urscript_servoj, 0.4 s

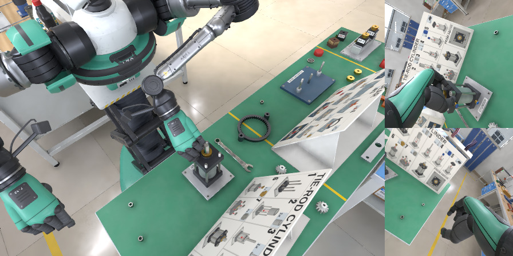R joints 111 102 -92 129 81 -67 25, 417 -365 211, -2 0 -100, 100 8 -2, 21, tips 15 22 124, 15 72 125, 6 43 74, -10 40 67, -22 39 60. L joints 115 16 -107 113 59 -81 73, 463 -27 154, 14 34 -93, -93 38 0, 9, tips 16 -31 124, 15 -65 125, 7 -44 68, -10 -41 60, -22 -40 55. Torso joints 237. Base. Camera 756 -223 733, -50 34 -80, 65 76 -8
servoj([1.9353, 1.7770, -1.6031, 2.2543, 1.4056, -1.1727, 0.4345]) # right
rq_move(199) # right
set_thumb([0.015, 0.022, 0.124]) # right
set_index([0.015, 0.072, 0.125]) # right
set_middle([0.006, 0.043, 0.074]) # right
set_ring([-0.010, 0.040, 0.067]) # right
set_little([-0.022, 0.039, 0.060]) # right
servoj([2.0090, 0.2844, -1.8728, 1.9640, 1.0251, -1.4100, 1.2702]) # left
rq_move(232) # left
set_thumb([0.016, -0.031, 0.124]) # left
set_index([0.015, -0.065, 0.125]) # left
set_middle([0.007, -0.044, 0.068]) # left
set_ring([-0.010, -0.041, 0.060]) # left
set_little([-0.022, -0.040, 0.055]) # left
set_torso([0.237])
set_base([0.000, 0.000, 0.0000])

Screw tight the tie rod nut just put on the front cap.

servoj([1.9375, 1.7786, -1.6006, 2.2568, 1.4077, -1.1753, 0.4349]) # right
set_index([0.015, 0.072, 0.126]) # right
set_middle([0.006, 0.044, 0.074]) # right
set_little([-0.021, 0.039, 0.059]) # right
servoj([1.9637, 0.1073, -1.8358, 1.7498, 1.1714, -1.7109, 1.5724]) # left
set_thumb([0.015, -0.030, 0.125]) # left
set_index([0.015, -0.064, 0.125]) # left
set_middle([0.007, -0.044, 0.073]) # left
set_ring([-0.010, -0.040, 0.066]) # left
set_little([-0.021, -0.040, 0.058]) # left
set_torso([0.236])
set_base([0.000, 0.000, 0.0001])
